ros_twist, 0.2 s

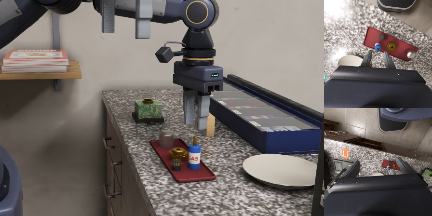R 305 -268 309, 0 0 -100, 0 100 0, 110. L 512 -187 110, 0 0 -100, 0 100 0, 36. Camera 10 -859 348, 51 82 -25, 85 -52 3

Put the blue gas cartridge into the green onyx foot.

right_twist: {linear: {x: 0.000, y: 0.000, z: 0.000}, angular: {x: 0.00, y: 0.00, z: 0.00}}
right_gripper: {position: 0.110}
left_twist: {linear: {x: 0.001, y: 0.001, z: -0.051}, angular: {x: 0.00, y: 0.00, z: 0.00}}
left_gripper: {position: 0.026}
